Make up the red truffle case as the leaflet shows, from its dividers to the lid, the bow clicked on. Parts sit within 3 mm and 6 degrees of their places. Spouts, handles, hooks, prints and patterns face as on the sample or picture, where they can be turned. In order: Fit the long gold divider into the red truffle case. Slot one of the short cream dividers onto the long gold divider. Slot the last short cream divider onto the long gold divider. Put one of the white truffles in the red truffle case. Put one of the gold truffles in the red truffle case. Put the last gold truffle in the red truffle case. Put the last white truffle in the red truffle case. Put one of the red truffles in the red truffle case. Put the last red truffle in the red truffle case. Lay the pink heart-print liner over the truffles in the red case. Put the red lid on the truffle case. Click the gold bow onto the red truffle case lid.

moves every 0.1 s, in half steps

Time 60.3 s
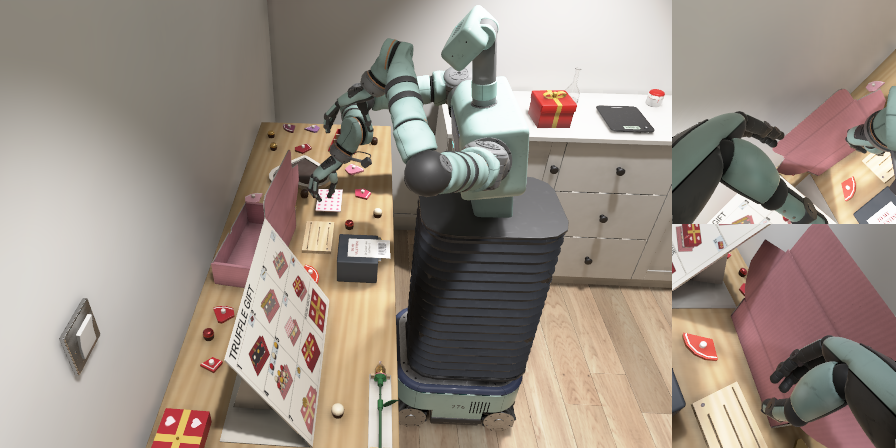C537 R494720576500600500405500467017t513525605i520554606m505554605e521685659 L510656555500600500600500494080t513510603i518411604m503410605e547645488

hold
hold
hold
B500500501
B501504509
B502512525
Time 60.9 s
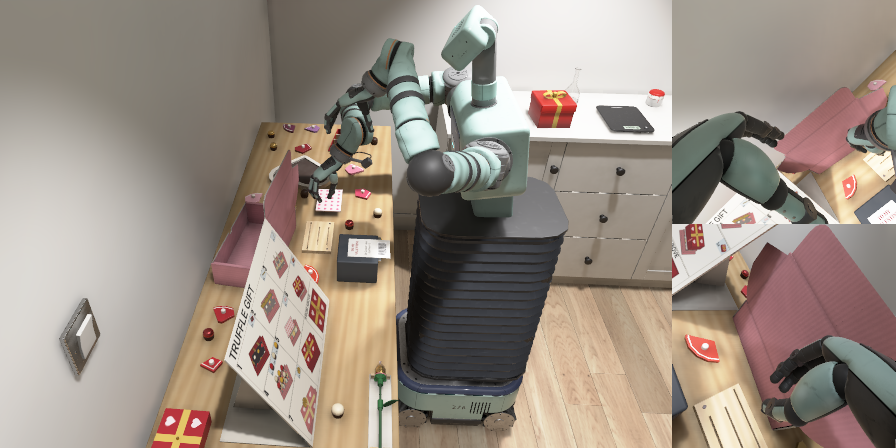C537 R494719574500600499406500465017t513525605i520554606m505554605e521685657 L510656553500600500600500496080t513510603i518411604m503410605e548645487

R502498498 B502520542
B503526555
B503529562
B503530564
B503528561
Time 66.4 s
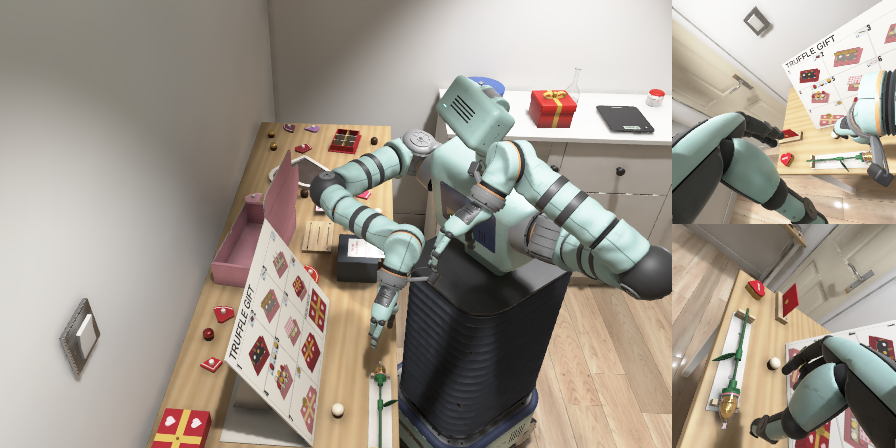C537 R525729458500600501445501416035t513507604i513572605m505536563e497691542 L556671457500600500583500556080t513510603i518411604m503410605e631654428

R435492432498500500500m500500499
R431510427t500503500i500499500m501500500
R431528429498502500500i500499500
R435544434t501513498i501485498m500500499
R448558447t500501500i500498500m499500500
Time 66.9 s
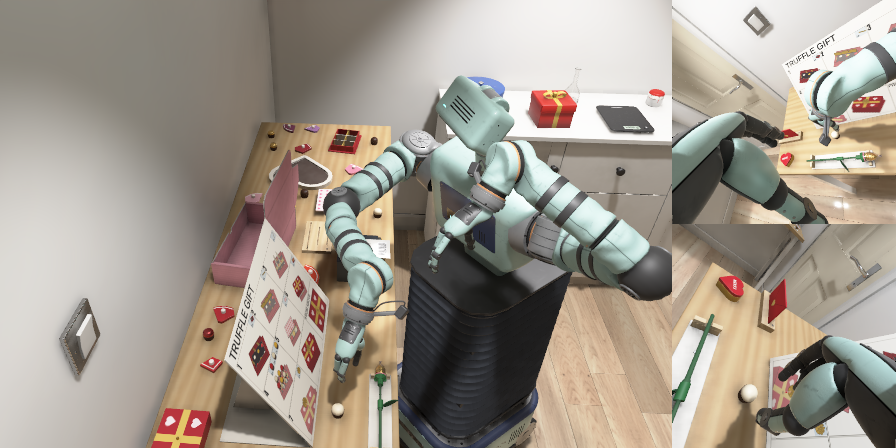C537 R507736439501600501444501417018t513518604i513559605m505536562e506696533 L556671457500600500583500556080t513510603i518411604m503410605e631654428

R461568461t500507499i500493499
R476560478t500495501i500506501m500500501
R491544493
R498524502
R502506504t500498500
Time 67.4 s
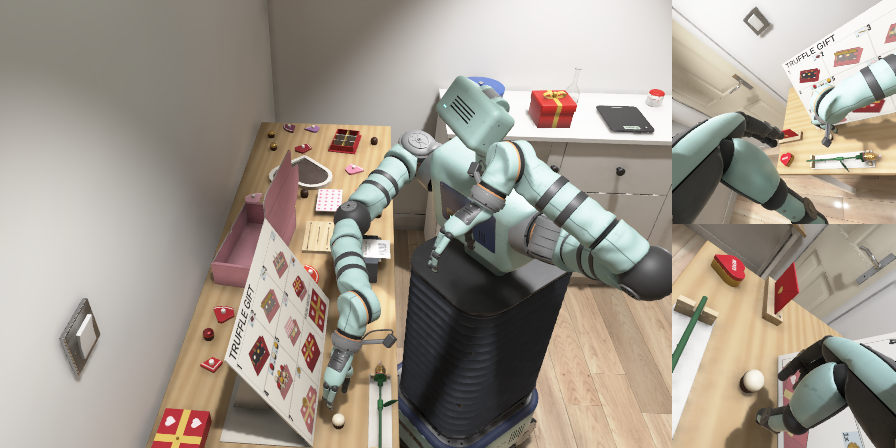C537 R502749434500600500444500417023t513515605i513564606m505536563e512703528 L556671457500600500583500556080t513510603i518411604m503410605e631654428

hold
hold
R502482504498504500500
R504468504498508500500
R508472505500516502500
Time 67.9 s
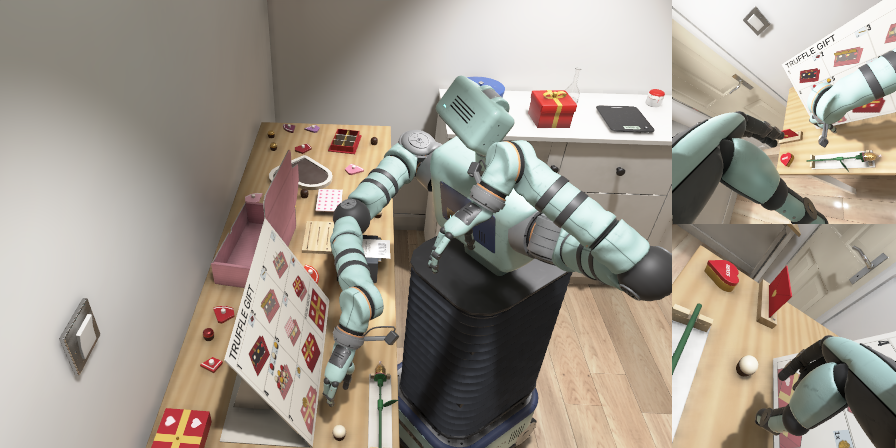C537 R503745434500600499440499420024t513514604i513564606m505536563e512702528 L556671457500600500583500556080t513510603i518411604m503410605e631654428

R511482507500522502500
R511490507500522500500
R506494506500516500500
R504496504
R502498504500502500500
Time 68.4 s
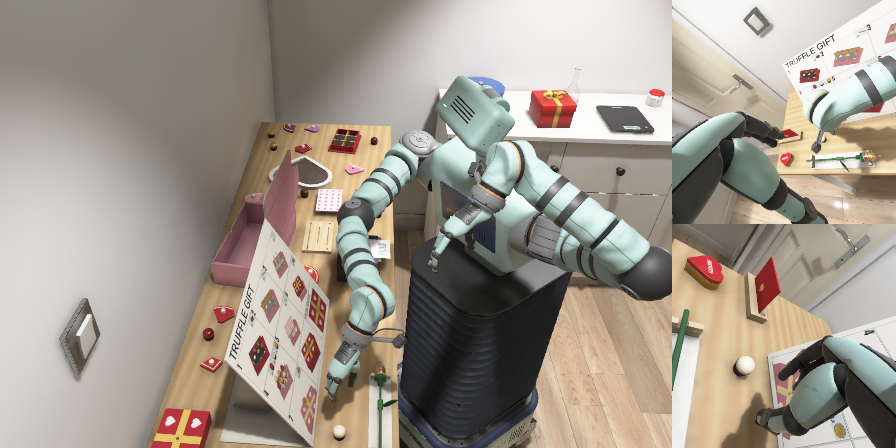C537 R505744434500600499430499429024t513514604i513564606m505536563e514700527 L556671457500600500583500556080t513510603i518411604m503410605e631654428

hold
hold
B501501500
B506508499
B514519498
B521527497
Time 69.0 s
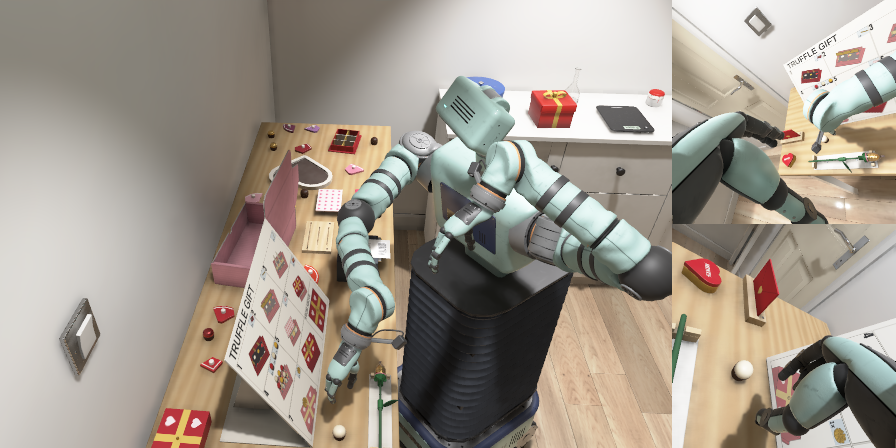C537 R504743432500600499430499429024t513514604i513564606m505536563e514700522 L556670455500600500583500556080t513510603i518411604m503410605e630654423

R501504490 B521527497
B515520498
hold
hold
hold
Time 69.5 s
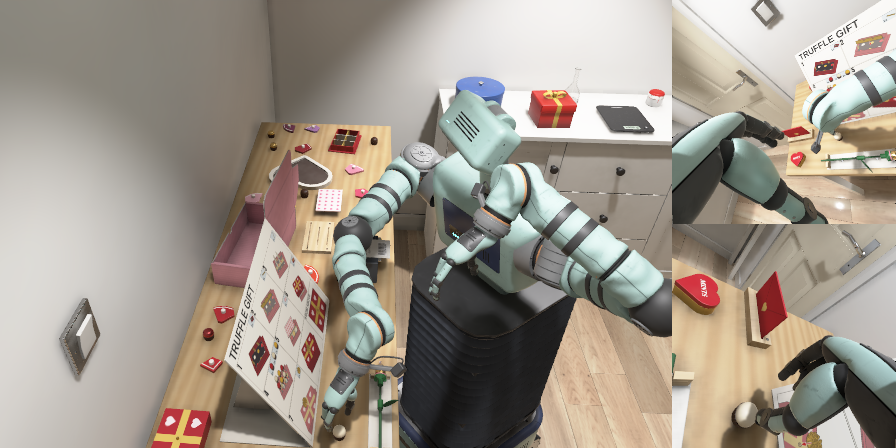C537 R503744419499600500429499429024t513514604i513564606m505536563e512700513 L555671442500600501583500555080t513510603i518411604m503410605e628654412

hold
hold
hold
hold
hold
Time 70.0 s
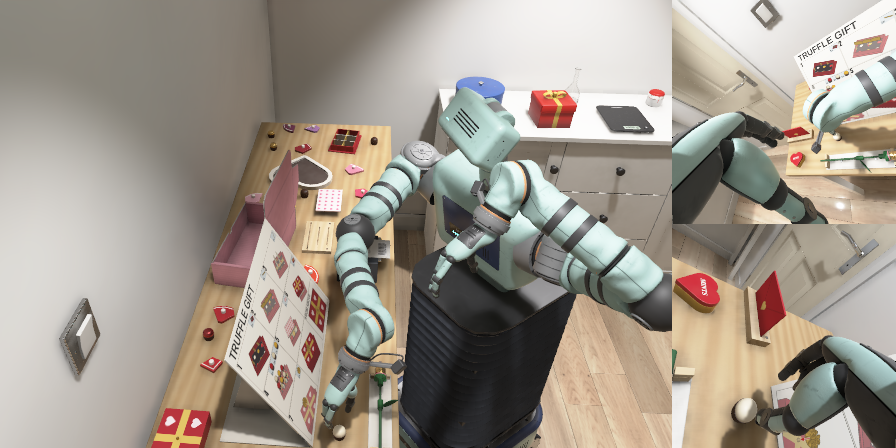C537 R503744419500600500429500429024t513514604i513564606m505536563e513700512 L554671441500600501583499556080t513510603i518411604m503410605e629654412

hold
hold
R502490504500502500500
R502488504500506500500
R502502506500508500500
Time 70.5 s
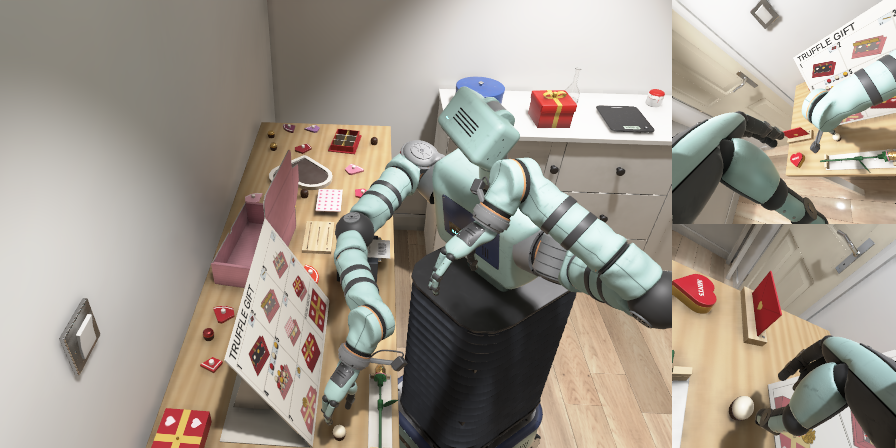C537 R503743421500600500428499431024t513514604i513564606m505536563e513700512 L554671442500600501583500555080t513510603i518411604m503410605e629654412

R503520508500508500500
R501526508500506500500
R500522506
R500510504
hold
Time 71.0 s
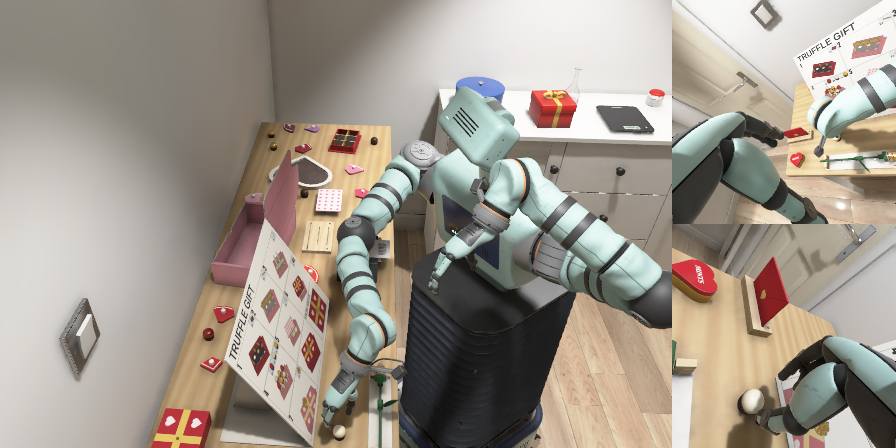C537 R503749421500600500425500434024t513514604i513564606m505536563e514703512 L554671442500600500583500555080t513510603i518411604m503410605e629654412

hold
hold
R500510502
R500524502
R502530502
R502526504500500500500
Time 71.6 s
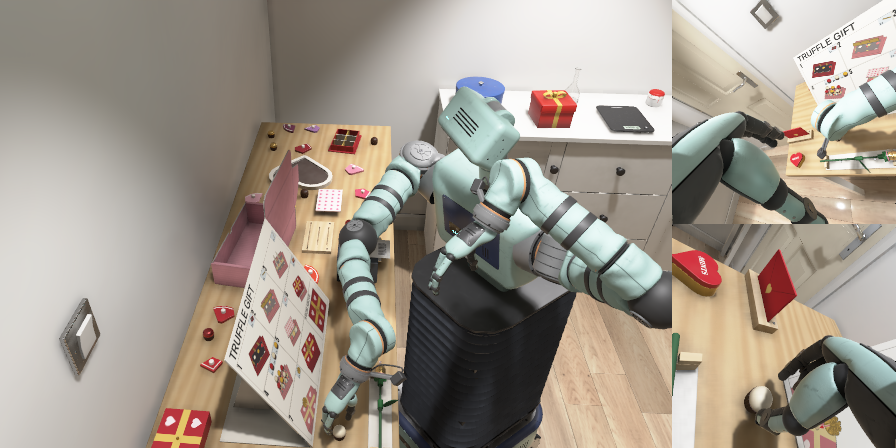C537 R503754421500600500425500434024t513514604i513564606m505536563e515705512 L554671442500600500583500555080t513510603i518411604m503410605e629654412

R502522504
R502516504
R500508504
R500500504
hold
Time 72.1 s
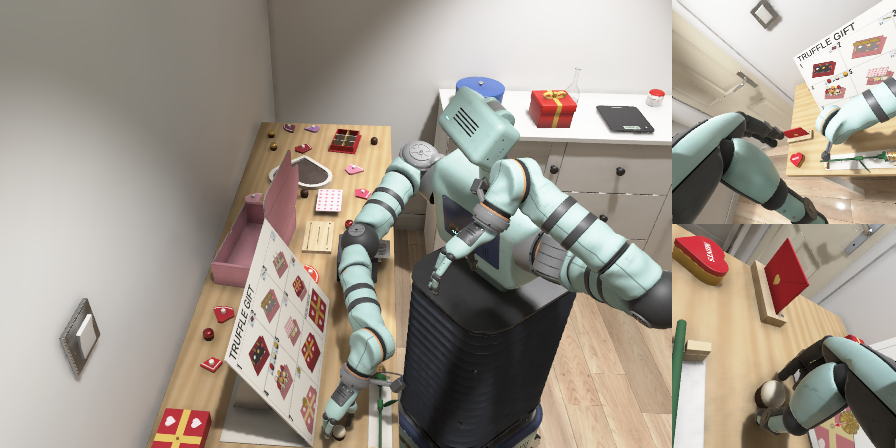C537 R503758421500600500425500434024t513514604i513564606m505536563e516707512 L554671442500600500583500555080t513510603i518411604m503410605e629654412

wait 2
Rt500503500i500497500
Rt500505500i500495500
Rt500505500i500495500
Rt500505500i500494500
Rt500504500i500494500
Rt500504500i500494500
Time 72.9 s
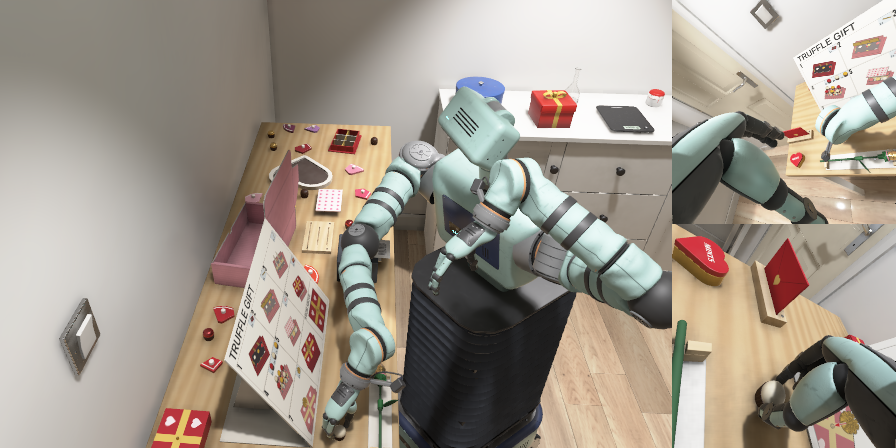C537 R503758421500600500425500434014t513520605i513557606m505536563e516707512 L554671442500600500583500555080t513510603i518411604m503410605e629654412

Rt500499500i500498500
Rt500504499i500495498m500500499
R502494504t500505499i500494498m500500497
R502478506t500507499
R501456510500502500500m500500497
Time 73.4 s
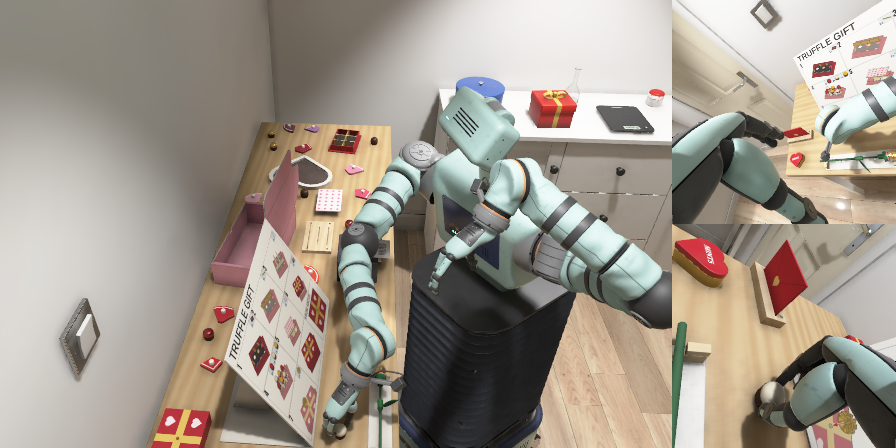C537 R503756421500600500425500434013t513520605i513555605m505536560e516707512 L554671442500600501583500555080t513510603i518411604m503410605e629654412

R504434528500504500500i501495499m500500497
R509422547500506498500e450468529
R511422567500510500500m500500497e443466540
R512428583502512500500e443470548
R512436593502514498500e447470552
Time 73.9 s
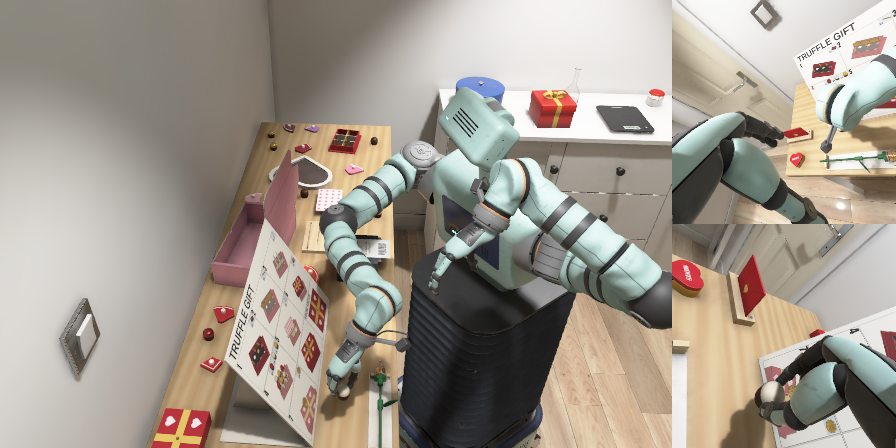C537 R505738435500600499420499440013t513521605i513555605m505537556e502699521 L554671442500600501583500555080t513510603i518411604m503410605e628654412

R513444597502516498500e452466553
R509450600502516500500
R505454600502516500500
R499456602502518500500
R495458605504520498500
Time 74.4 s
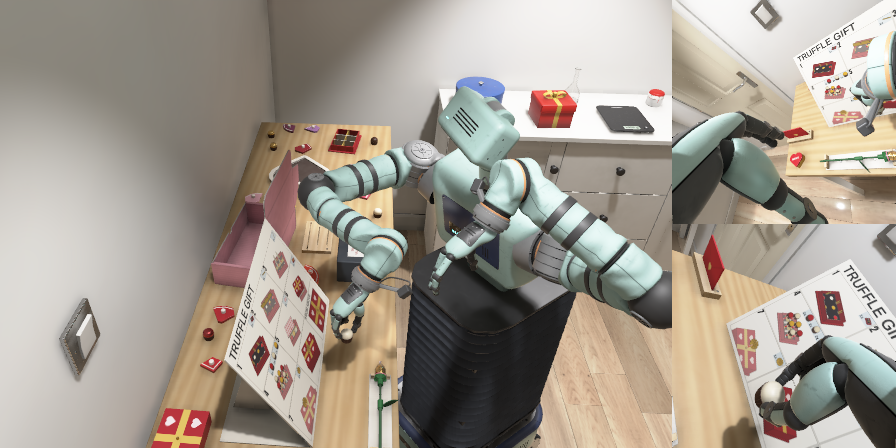C537 R507725461499600498412499452013t513521605i513555605m505537556e490687538 L554671442500600501583500555080t513510603i518411604m503410605e629654412

R489460605504520498500
R483462603504520500500
R475464604502520500500e484452581
R469468602502522498500e486462589
R462474595502522498500e492470587
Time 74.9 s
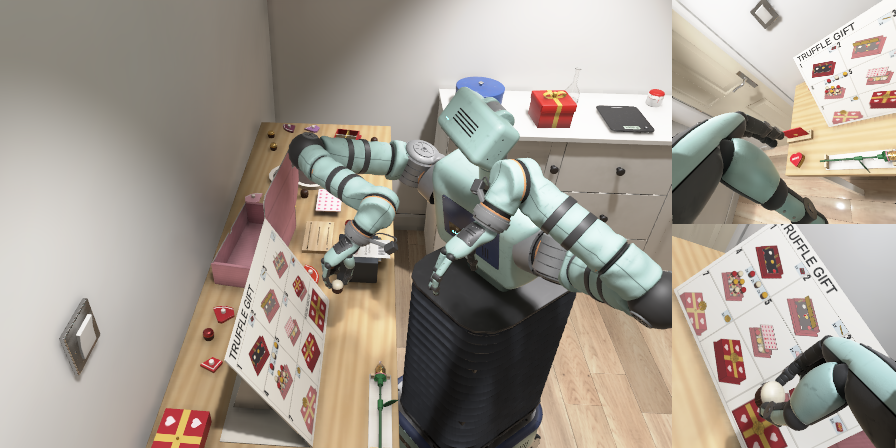C537 R501716489500600499405500470013t513521605i513555605m505537556e484672560 L554671442500600501583500555080t513510603i518411604m503410605e629654412

R460480585502520500500e495482580
R468488564502516500500
R479496542504510500500
R489498521502506500500
R499498508
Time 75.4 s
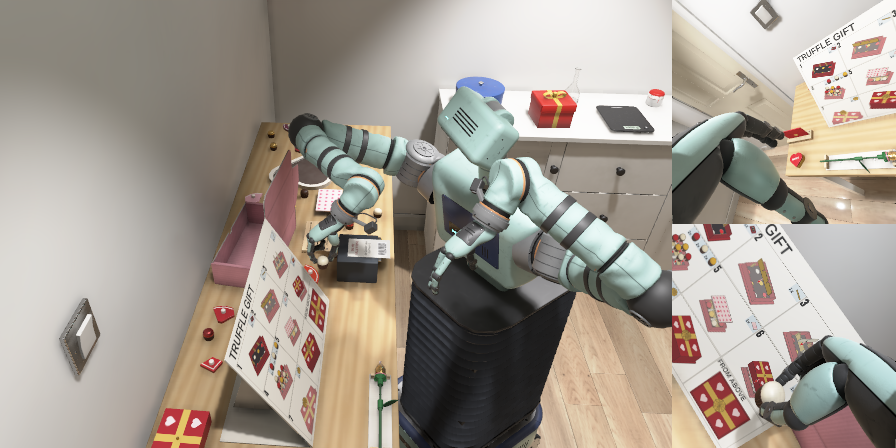C537 R493713503500600500402500482013t513521605i513555605m505537556e484669575 L554671443500600500583500555080t513510603i518411604m503410605e629654412

R502498502502500500500
hold
B500499499
B496493490
B490482475
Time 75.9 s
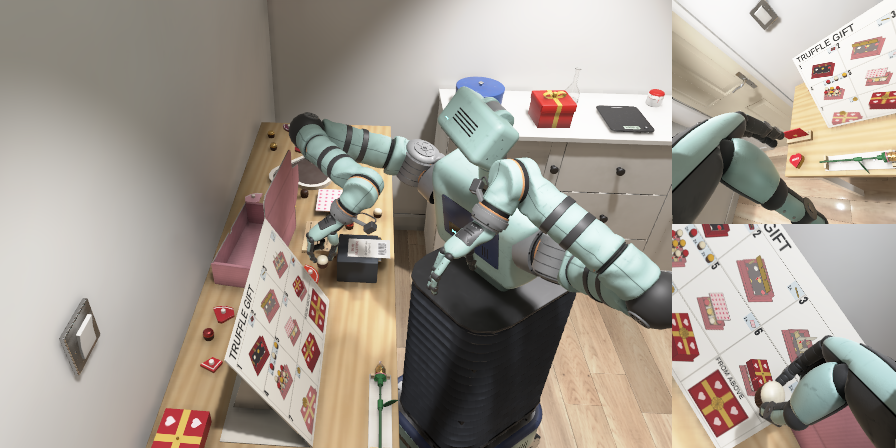C537 R493713505500600501401500483013t513521605i513555605m505537556e484669578 L553671443500600501584499554080t513510603i518411604m503410605e627654413

B483470458
B477460445
B474455438
R503496508498500500500 B473455437
B475458441
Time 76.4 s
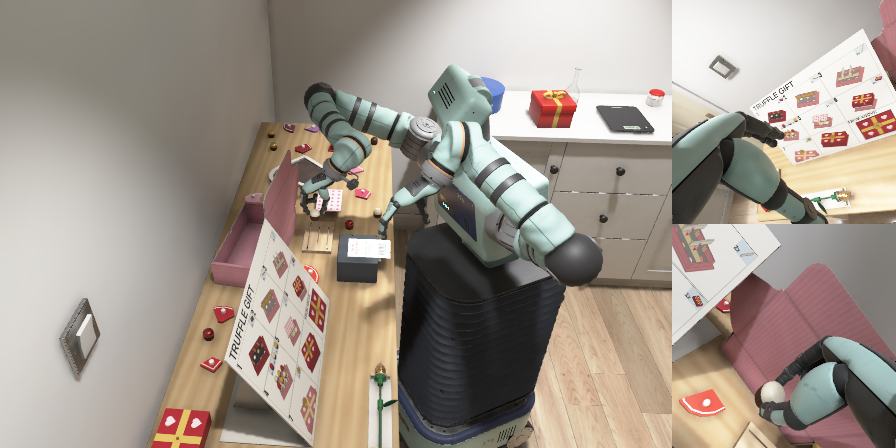C537 R488714556501600500400501503013t513521605i513555605m505537556e494669627 L534671484500600500593500536080t513510603i518411604m503410605e600654437

B480466451
B486476466
B494488484
B498492489
B497483479
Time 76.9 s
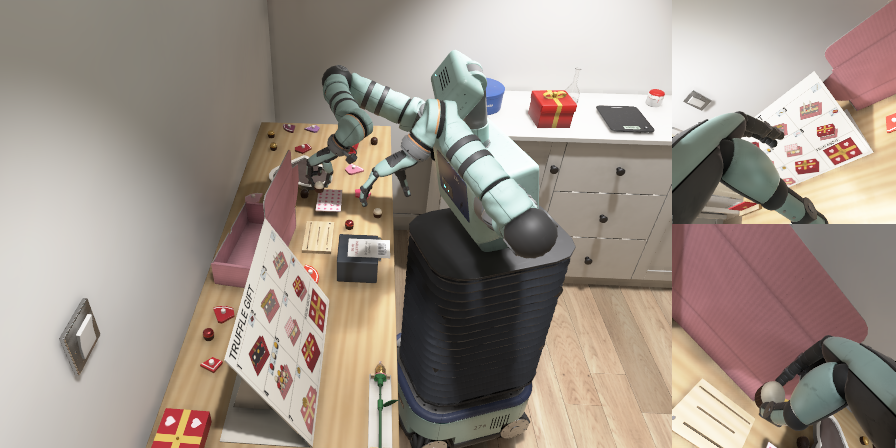C537 R490713582500600500401500515013t513521605i513555605m505537556e504669653 L527671505500600500597500525080t513510603i518411604m503410605e588655452

B494469462
B491458448
B489450439
B489448437
B490452441
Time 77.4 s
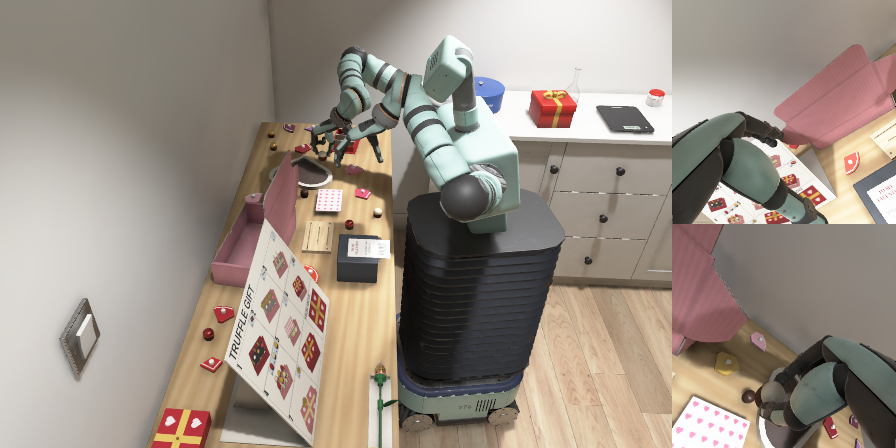C537 R493714631500600499406501534013t513521605i513555605m505537556e521669697 L514671548500600499600500506080t513510603i518411604m503410605e563654483

B492461451
B494472465
B497486482
hold
hold
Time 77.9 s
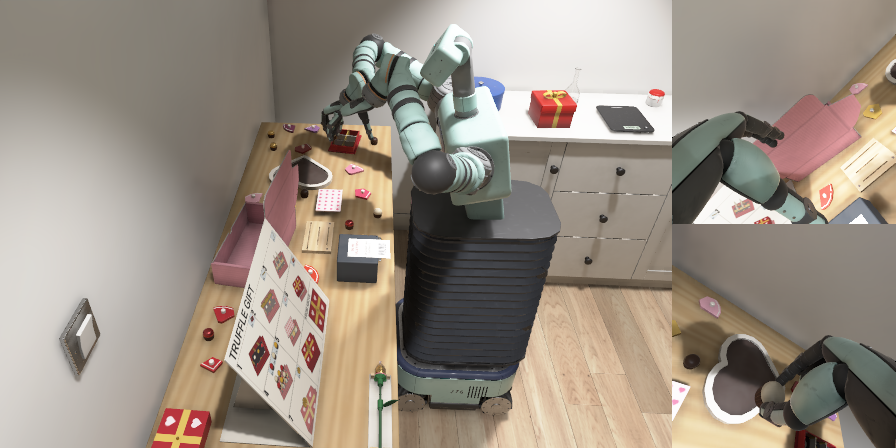C537 R499713656500600499410500544013t513521605i513555605m505537556e533669718 L511671571500600500600500495080t513510603i518411604m503410605e553655501

hold
hold
hold
hold
hold
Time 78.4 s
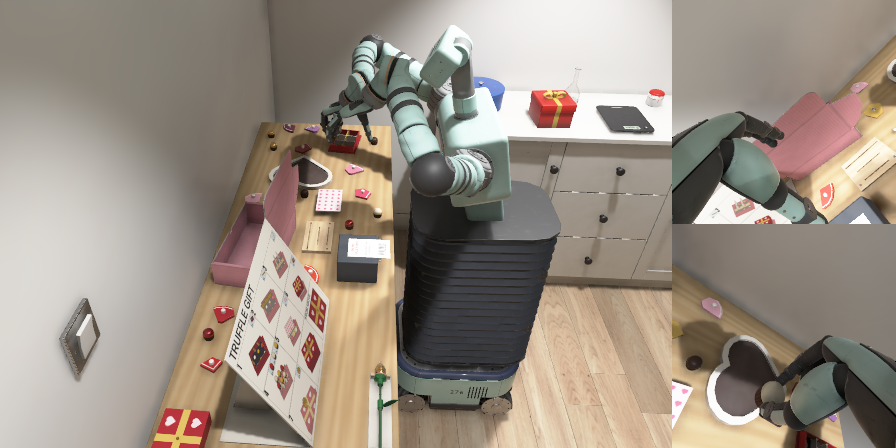C537 R499713655500600500410500544013t513521605i513555605m505537556e533669718 L511671570500600500600500495080t513510603i518411604m503410605e552654501

hold
hold
hold
Re492522501
Re482552499
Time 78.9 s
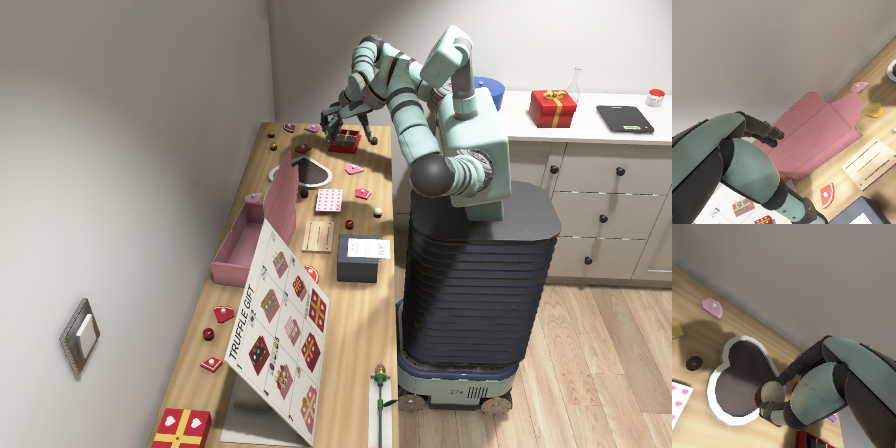C537 R499713655500600500410500544013t513521605i513555605m505537556e533670718 L511671570500600500600500495080t513510603i518411604m503410605e552654501

Re478566496
Re482562495
Re483558491
Re487546493
hold
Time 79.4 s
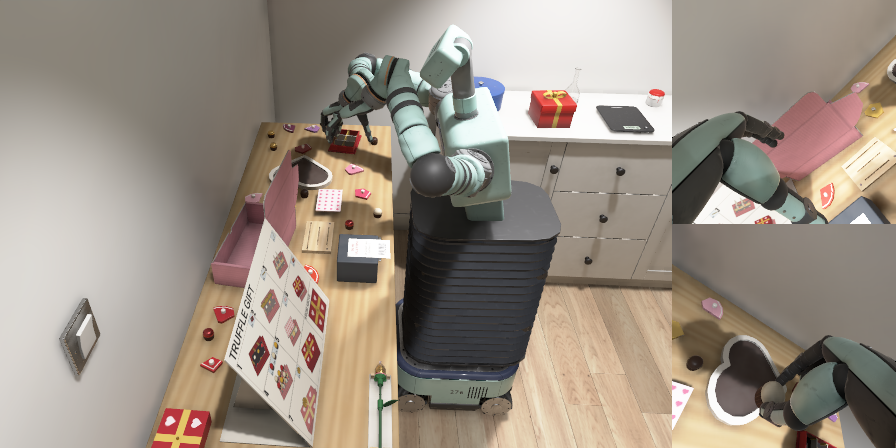C537 R498713655500600500410501544013t513521605i513555605m505537556e528685717 L511671570500600500600500495080t513510603i518411604m503410605e552654501

hold
R502498504
R501500518500502500500
R498504536500506500500
R496504560500510500500e535502546
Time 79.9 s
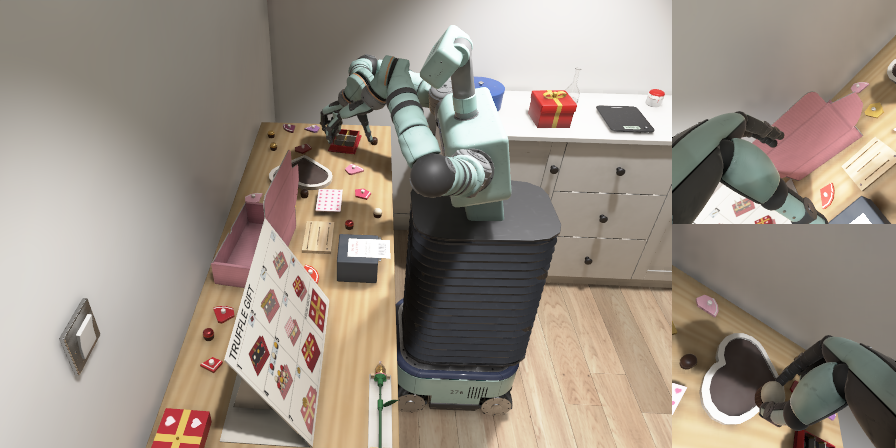C537 R498714659500600500411500546013t513521605i513555605m505537556e530687720 L511671570500600500600500495080t513510603i518411604m503410605e552654501

R494500583500512500500e554490562
R495496597500514500500e567486566
R497494600502516502500e572484563
R501496600502516502500e572490553
R505498598500516500500e571500547
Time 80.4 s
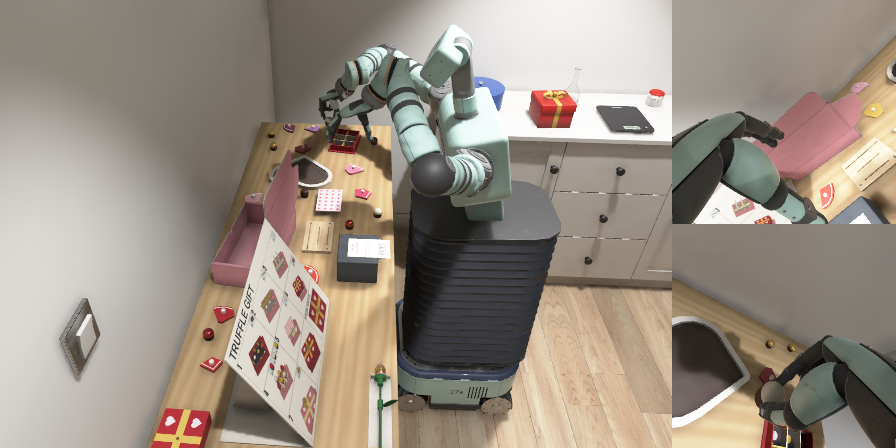C537 R496714685500600500418500557013t513521605i513555605m505537556e549683737 L511671570500600500600500495080t513510603i518411604m503410605e552654501

R511500599500518500500e573502541
R517502599502518500500e579496535
R525508597502518500500e578492531
R530512594500520500500e584482524
R538518590500520500500
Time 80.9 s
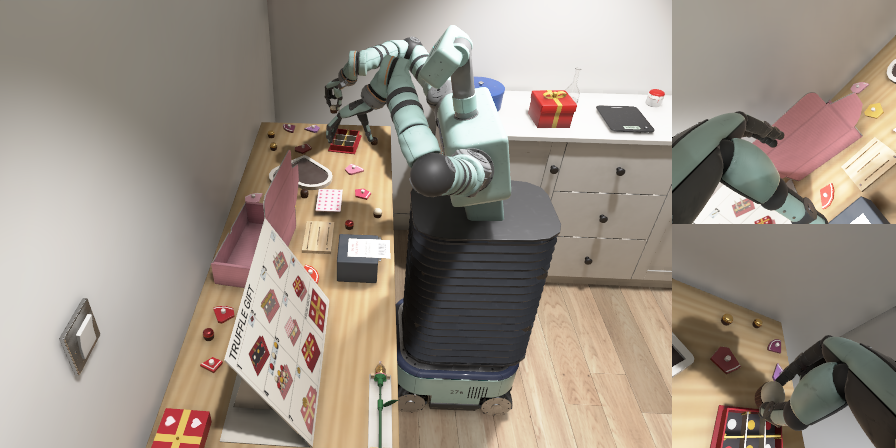C537 R501717712500600499429501571013t513521605i513555605m505537556e572680747 L511671570500600500600500495080t513510603i518411604m503410605e552654501

R546526585502520500500
R549536577502520500500
R551548567500518500500
R548562555500514500500
R541572543500512500500
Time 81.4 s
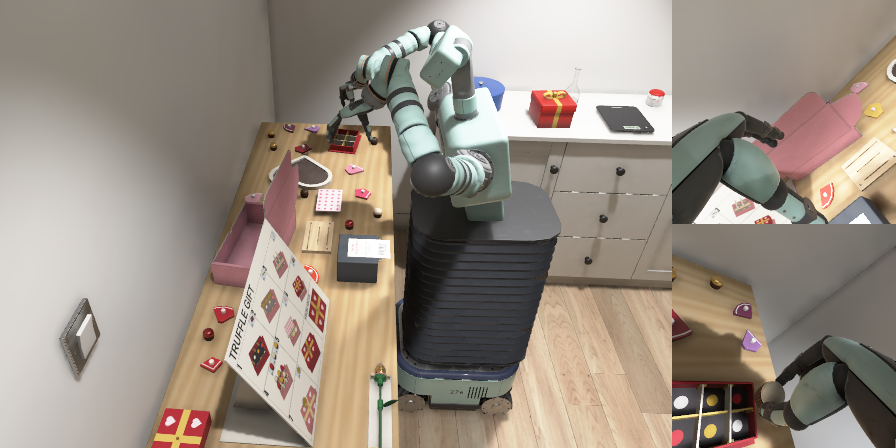C537 R514729732500600500442500581013t513521605i513555605m505537556e592665745 L511671570500600500600500495080t513510603i518411604m503410605e552655501

R530578530500510500500
R519576519
R513560507500502500500
R506538502
R502516498
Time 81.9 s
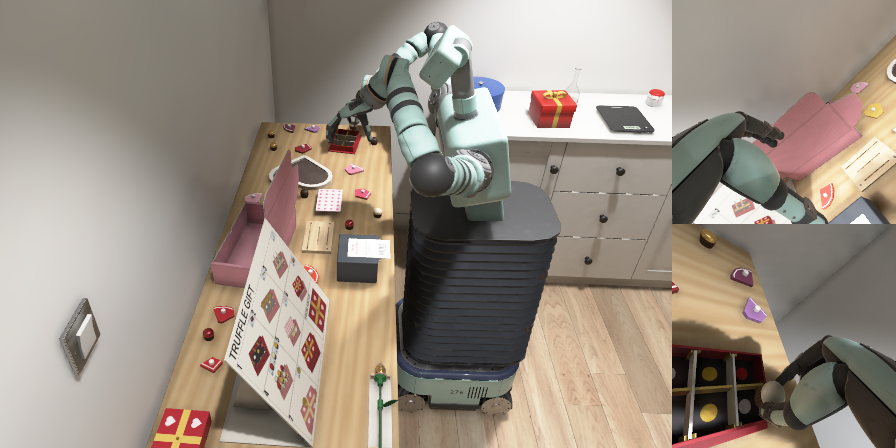C537 R518748737500600500446500584013t513521605i513555605m505537556e591668746 L511671570500600500600500495080t513510603i518411604m503410605e552655501

hold
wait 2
R502496500
R502498500
R504508500
R504518500
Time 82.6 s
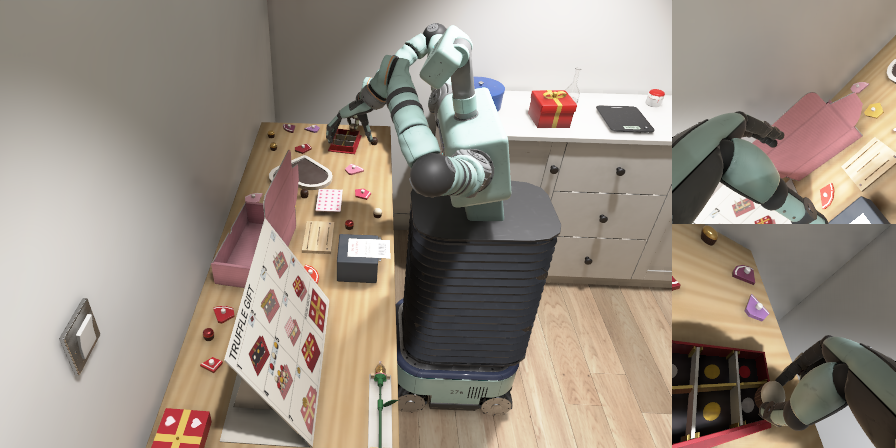C537 R519749737500600500446500584013t513521605i513555605m505537556e590669746 L511671570500600500600500495080t513510603i518411604m503410605e552655501

R502522500
R500520500
R502516500
R502514500
R502506500
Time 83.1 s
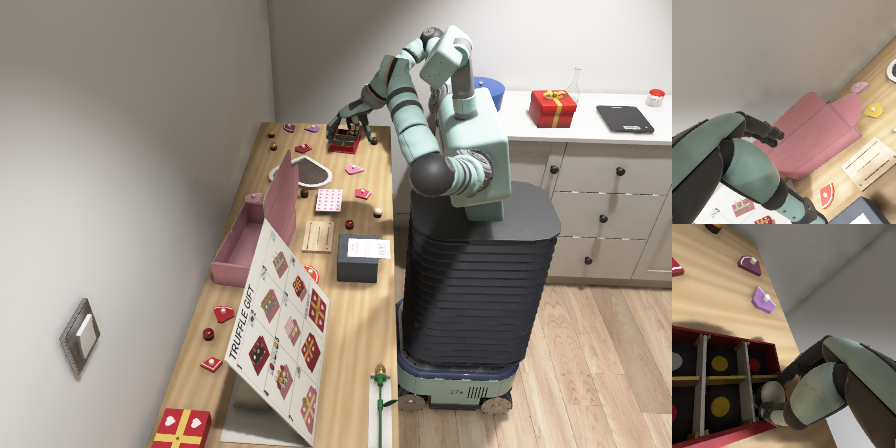C537 R518755737500600500446500584013t513521605i513555605m505537556e588673748 L511671570500600500600500495080t513510603i518411604m503410605e552655501

hold
hold
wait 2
R502496496
hold
hold
